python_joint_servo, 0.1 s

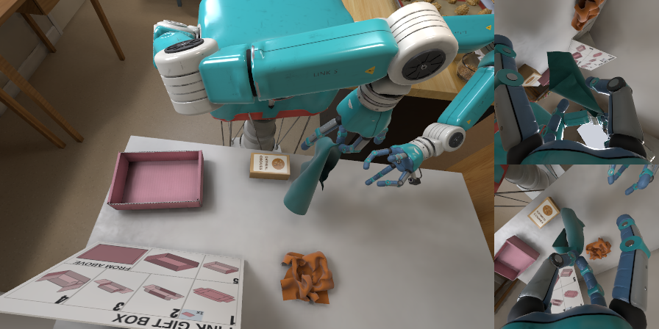R joints 121 19 -64 70 113 -105 83, 390 63 1099, 0 1 -100, 100 -1 0, 0, tips 0 -5 124, 76 0 121, 0 7 124, -75 0 122. L joints 91 97 -115 127 30 30 -47, 395 224 928, 32 -91 -25, 95 33 1, 40, tips 0 27 123, 96 0 108, 0 -26 123, -96 0 109. Torso joints 340. Base. Camera 619 -178 1488, -46 10 -88, 13 99 5
right.servo_j([2.116, 0.336, -1.121, 1.222, 1.968, -1.830, 1.451])
right.gripper.move(0.000)
right.move_thumb(0.000, -0.005, 0.124)
right.move_index(0.076, 0.000, 0.121)
right.move_middle(0.000, 0.007, 0.124)
right.move_ring(-0.075, 0.000, 0.122)
left.servo_j([1.593, 1.694, -2.015, 2.219, 0.532, 0.526, -0.821])
left.gripper.move(0.040)
left.move_thumb(0.000, 0.027, 0.123)
left.move_index(0.096, 0.000, 0.108)
left.move_middle(0.000, -0.026, 0.123)
left.move_ring(-0.096, 0.000, 0.109)
torso.move(0.340)
base.move(0.000, 0.000, 0.000)

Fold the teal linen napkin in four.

right.servo_j([2.122, 0.342, -1.143, 1.211, 1.982, -1.824, 1.560])
right.move_thumb(0.000, 0.012, 0.113)
right.move_index(0.075, 0.000, 0.122)
right.move_middle(0.000, -0.014, 0.109)
left.servo_j([1.583, 1.697, -2.008, 2.231, 0.554, 0.507, -0.839])
left.move_index(0.097, 0.000, 0.108)
left.move_middle(0.000, -0.027, 0.122)
left.move_ring(-0.097, 0.000, 0.109)
